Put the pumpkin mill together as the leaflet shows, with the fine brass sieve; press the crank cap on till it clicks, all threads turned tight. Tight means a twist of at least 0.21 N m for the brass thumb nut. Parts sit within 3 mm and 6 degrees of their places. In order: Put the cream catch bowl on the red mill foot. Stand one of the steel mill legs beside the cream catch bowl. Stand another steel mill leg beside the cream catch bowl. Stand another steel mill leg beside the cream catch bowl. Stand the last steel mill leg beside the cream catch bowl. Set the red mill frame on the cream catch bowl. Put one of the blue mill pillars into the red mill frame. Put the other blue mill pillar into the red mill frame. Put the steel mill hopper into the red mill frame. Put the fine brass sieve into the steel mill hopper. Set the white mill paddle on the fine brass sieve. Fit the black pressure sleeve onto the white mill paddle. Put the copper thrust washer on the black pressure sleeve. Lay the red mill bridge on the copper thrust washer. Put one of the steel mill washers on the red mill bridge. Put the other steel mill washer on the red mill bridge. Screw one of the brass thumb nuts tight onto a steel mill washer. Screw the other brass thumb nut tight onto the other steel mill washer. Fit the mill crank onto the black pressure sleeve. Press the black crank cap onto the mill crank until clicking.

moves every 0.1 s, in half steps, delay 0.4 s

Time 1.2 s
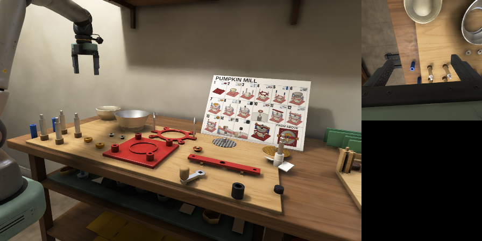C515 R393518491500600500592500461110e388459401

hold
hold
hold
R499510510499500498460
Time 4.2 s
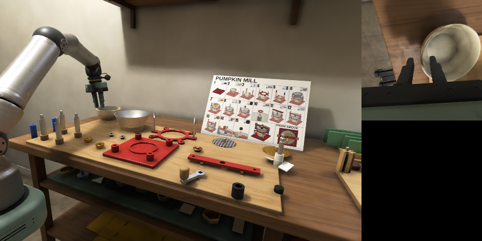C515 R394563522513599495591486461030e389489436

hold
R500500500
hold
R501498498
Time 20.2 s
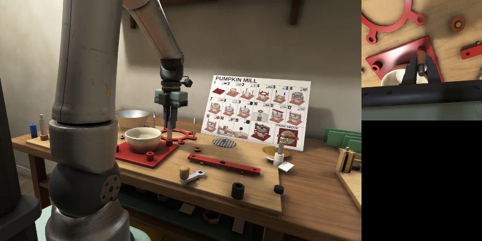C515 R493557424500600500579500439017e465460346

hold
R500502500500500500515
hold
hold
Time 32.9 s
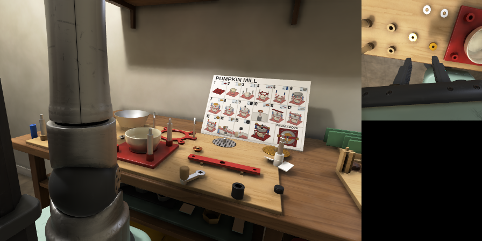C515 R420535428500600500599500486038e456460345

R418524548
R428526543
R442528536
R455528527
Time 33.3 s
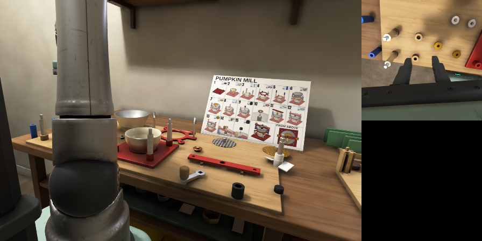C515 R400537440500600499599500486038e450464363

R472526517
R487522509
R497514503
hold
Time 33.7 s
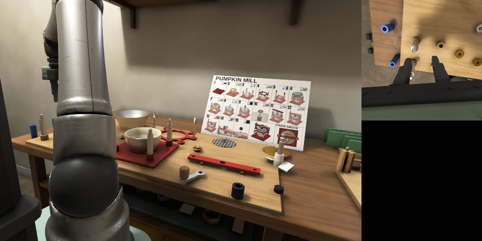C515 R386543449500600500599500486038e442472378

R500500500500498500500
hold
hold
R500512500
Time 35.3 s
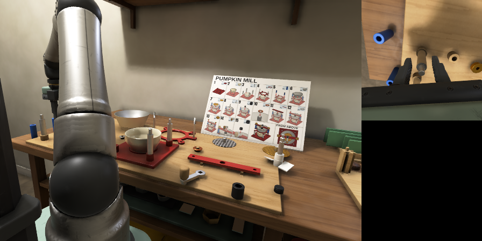C515 R383562451500600501599500486038e438477384

hold
R500498500
R500486500
R500470500
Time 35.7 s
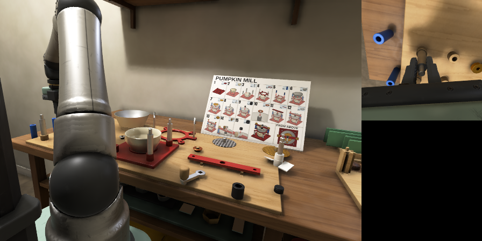C515 R383562451500600501599500486017e438477384

R506458500
R516454496
R535458493
R557462489
R579470484
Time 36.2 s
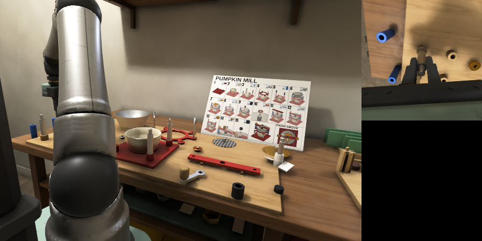C515 R383557451500600501599500486017e439476383

R592474482
R598480483
R600484482
R603490480
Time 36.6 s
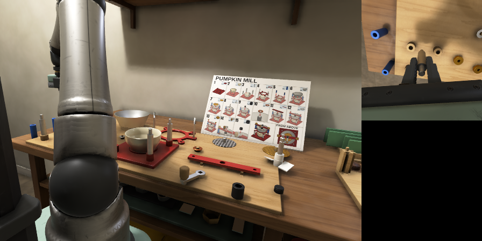C515 R393549449500600501599500486017e443472378

R603492480
R601494480
R603498480
R602502482
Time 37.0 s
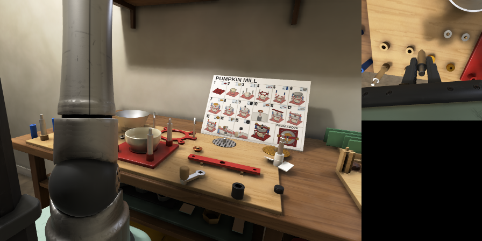C515 R415545445500600501599500486017e452465367

R600504482
R590508481
R581512485
R565518489
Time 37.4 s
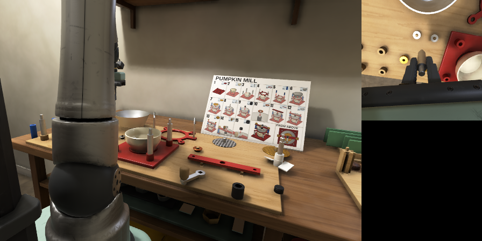C515 R438544441500600501599500486017e458462356

R548520490
R529522493
R513520497
R504514499
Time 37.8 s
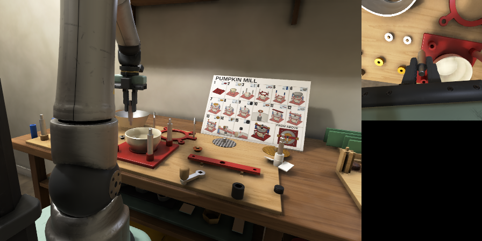C515 R457547437500600501599500486017e461461351

hold
hold
hold
R498500501
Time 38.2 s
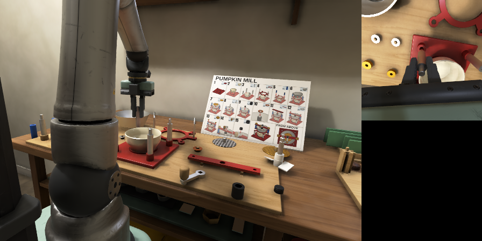C515 R462551436500600500599500486017e462461351

R498502501
R499504502
R499504502498500499500
R499506502
R498508501
R500510500
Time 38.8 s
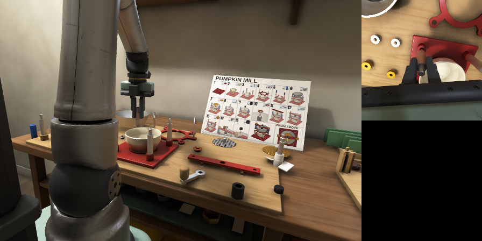C515 R462552436500600501599500486017e462461352

R500510500
R500510500
R500510500
R500510500
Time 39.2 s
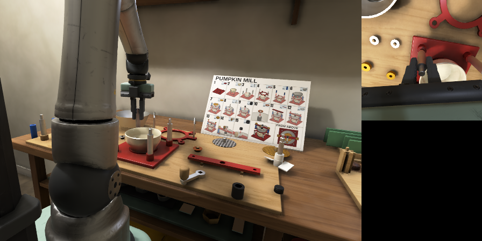C515 R462553437500600500599500486017e462461353

R500510500
R500508500
R500508500
R500508500
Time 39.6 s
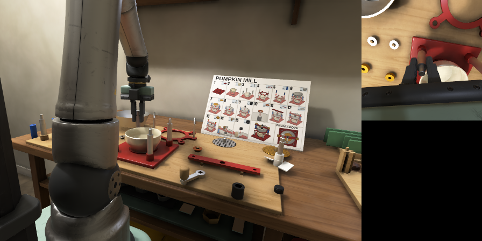C515 R462556437500600500599500486017e462461354

hold
hold
R498502499500500500515
hold
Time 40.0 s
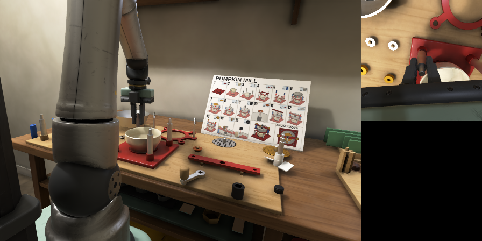C515 R462558437500600500599500486017e462461355

hold
hold
R500492500
R502476501
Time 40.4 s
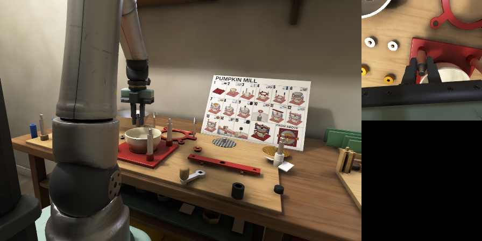C515 R462558437500600500599500486031e462461355

R500460500500502500506
R498448501500504500500
R490440499500506500500
R480440499500510500500
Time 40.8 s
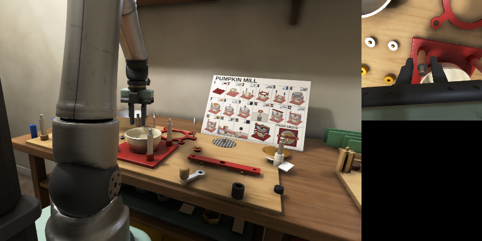C515 R462558437500600500599500486032e462461354

R459446499500512500500
R438460500500514500500
R418474496500514500500
R404484497499514502500
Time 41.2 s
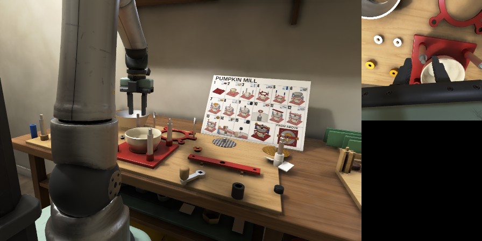C515 R461547437500600500599500483038e461460351

R395492496499514502500
R393498496500514500500
R394500494500512500500
R393502496500512500500
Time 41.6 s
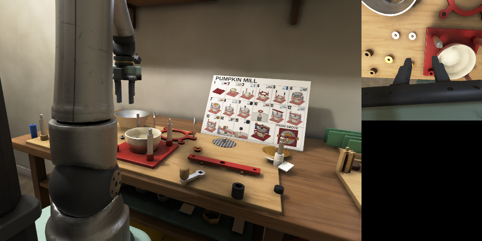C515 R448538436500600500596500473038e459460348

R393504496500514500500
R393506496499514502500
R393508496499514502500
R395512496500514500500
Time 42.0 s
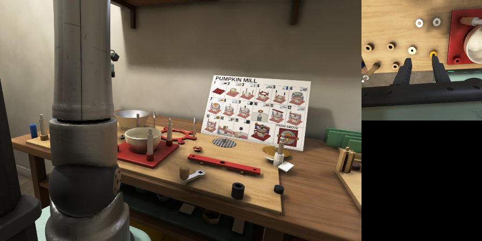C515 R425536435500600500593500463038e456461352

R400514495500512500500
R408518496501514502500
R422522497501514502500
R438524498500514500500
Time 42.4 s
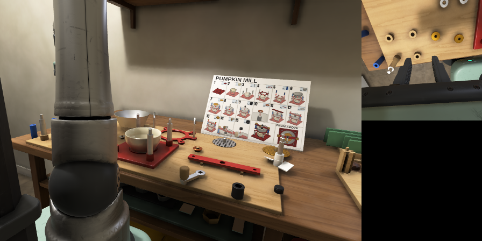C515 R401538434500600499588499453038e451463360

R459526499500512500500
R479526501499508502500
R494518500
R498508499500502500500
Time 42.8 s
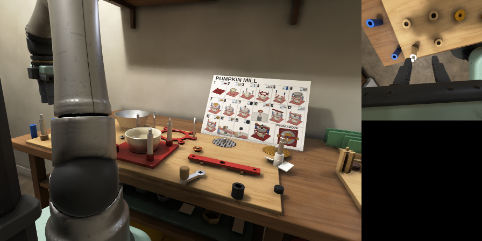C515 R381542433500600500583500444038e443468369

hold
hold
hold
R500514500
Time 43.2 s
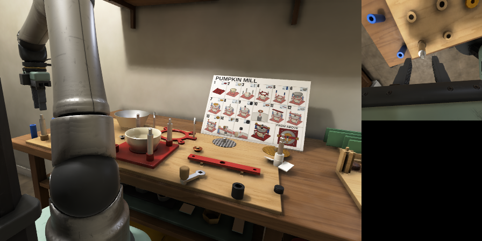C515 R375547433500600499579500439038e439470372

R502528501
R502540501502500501500
R502546501
R500544500
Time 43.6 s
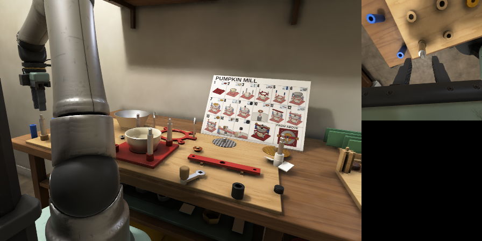C515 R375547433500600499579500438038e439470372

R500538500
R501526498
R502518501
R502508501
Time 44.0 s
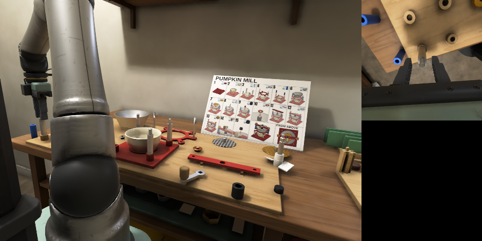C515 R375556433500600500579500438038e439471373

R500504500
hold
hold
R500500500500498500462
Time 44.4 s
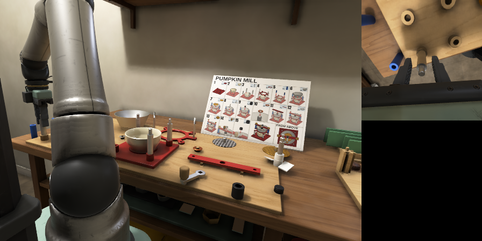C515 R375562433500600500579500438038e438471375

hold
hold
hold
R500498500
R500484500
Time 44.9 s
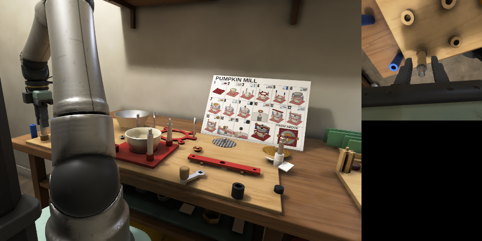C515 R375562433500600500579500439021e438472375

R500470500
R505460497
R514454495
R532456488
R553464481
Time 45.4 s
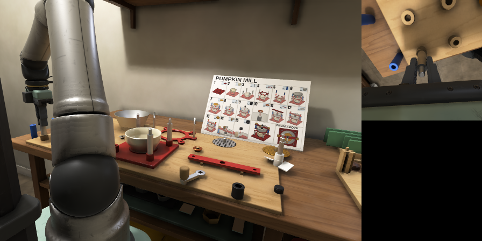C515 R375561433500600500579500439017e438471375

R573470474
R587474470
R594480468
R594484466
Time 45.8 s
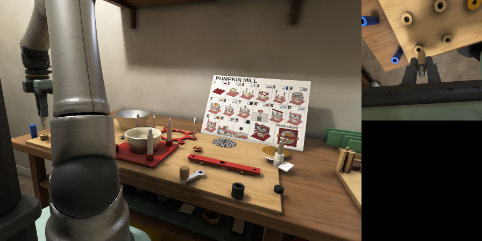C515 R379552431500600500579501439017e441468370

R594488466
R597492464
R597496464
R596498466
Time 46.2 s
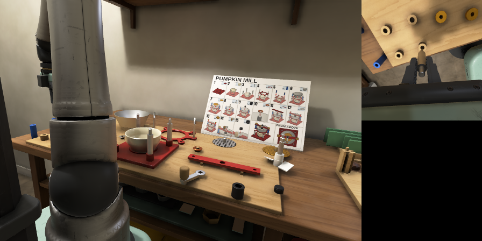C515 R397546425499600501579501439017e450462356

R596500466
R594504466
R585508469
R576512473
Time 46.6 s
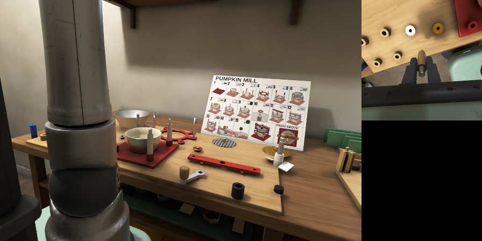C515 R418544417499600501579501439017e456459339

R560518479
R543522485
R527522491
R512520495
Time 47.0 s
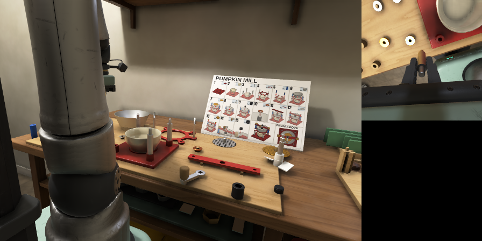C515 R439545410499600500579501439017e458459326

R502514499
hold
hold
hold
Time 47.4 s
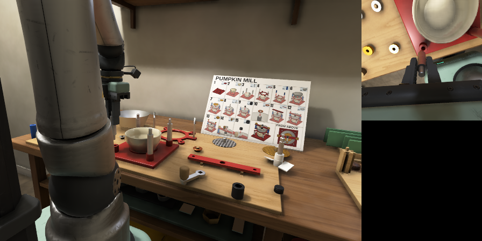C515 R449550407499600500579501439017e459459322

R500500500
R500504500
R500508500
R498510499
R498510499
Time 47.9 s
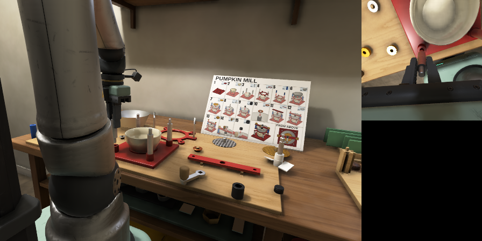C515 R449552406500600500579500439017e459459323

R500510500
R500510500
R500510500
R500508500
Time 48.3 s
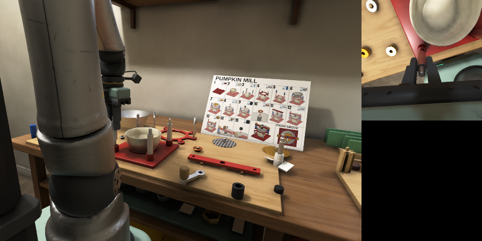C515 R449554406500600500579500439017e459459323

R500510500
R500510500
R500510500
R500506500
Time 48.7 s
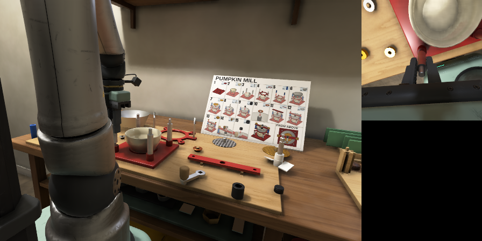C515 R449556406500600500579500439017e459459325

R500502500
hold
hold
R500500500500500500515
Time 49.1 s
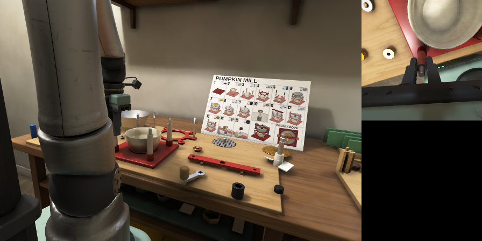C515 R449558406500600500579500439017e459459326

hold
hold
hold
R500492500
R500476500
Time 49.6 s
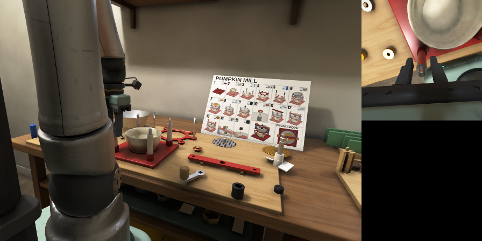C515 R449558406500600500579500439032e459459326

R502460501500500500503
R503450503500498500500
R512446509500496500500
R528446518500494500500
R550452530500494500500
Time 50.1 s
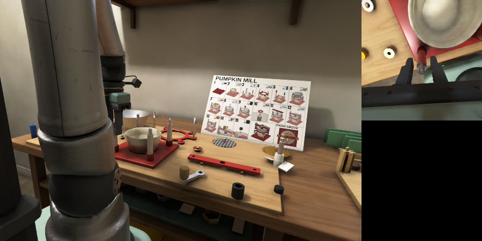C515 R449556406500600500579500439032e459459325

R569460544498494499500
R581470553498492499500
R588480557501492498500
R590488558501492498500
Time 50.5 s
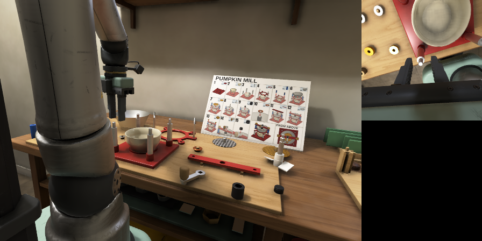C515 R452544408500600501581501441035e459459322

R590496558500492500500
R590504558500492500500
R591508556502494499500
R590512558502494499500
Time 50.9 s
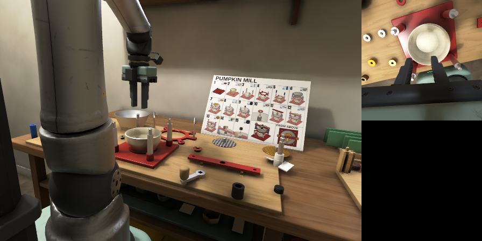C515 R469537419500600500584500446035e460459332

R588516557501492498500
R584520556500492500500
R578522550500492500500
R566524541502494499500
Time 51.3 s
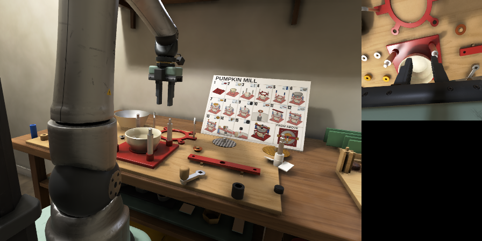C515 R489537432500600500587500451035e464460348

R551526533502494499500e516522546
R535526522501494498500
R517526515500494500500
R507518504
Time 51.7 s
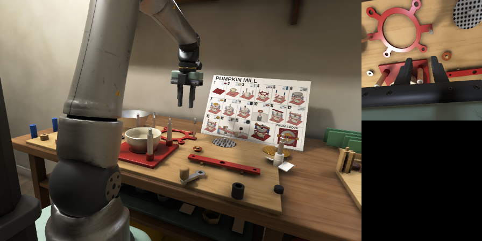C515 R508541444499600499590500456035e470465365

R502508501
hold
hold
R500514500
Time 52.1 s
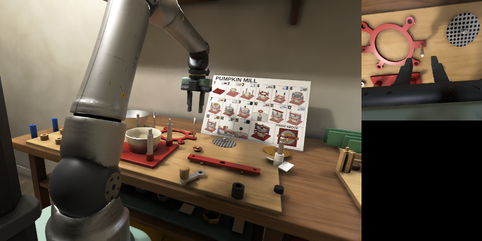C515 R516547450500600500592500460035e474469373

R500530500
R500546500
R500556500501500498500
R500562500
